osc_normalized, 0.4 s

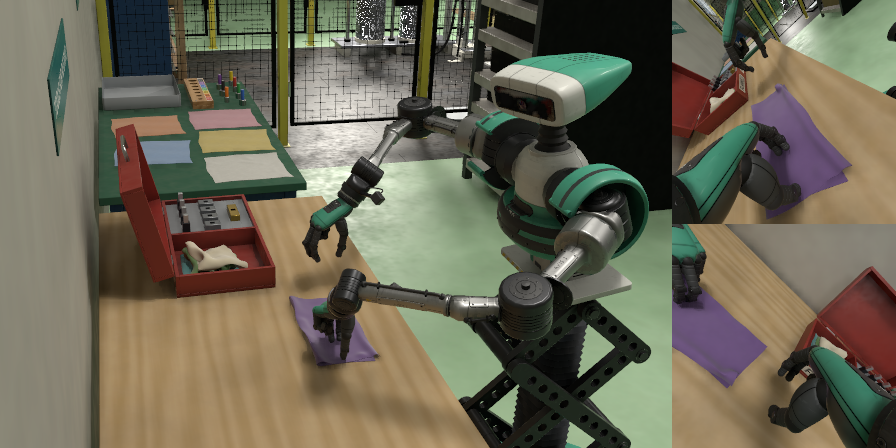R 501 -205 88, 1 0 -100, 99 13 1, 43, tips 15 18 124, 24 76 125, 6 76 125, -10 40 66, -21 39 59. L 550 87 19, 0 -1 -100, 0 100 -1, 50, tips 15 -14 125, 24 -79 125, 6 -79 125, -10 -40 66, -21 -39 59. Base. Camera 961 1474 951, -25 -88 -41, -96 26 2

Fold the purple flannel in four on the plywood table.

[0.000, 0.000, 0.000, 0.000, 0.000, 0.000, 0.09, 0.000, 0.000, 0.000, 0.000, 0.000, 0.000, 0.000, 0.000, 0.000, 0.000, 0.000, 0.000, 0.000, 0.000, 0.000, -0.004, -0.001, -0.023, 0.000, 0.000, 0.000, -0.05, 0.000, 0.000, 0.000, 0.000, 0.000, 0.000, 0.000, 0.000, 0.000, 0.000, 0.000, 0.000, 0.000, 0.000, 0.000, 0.000, 0.000, 0.000]
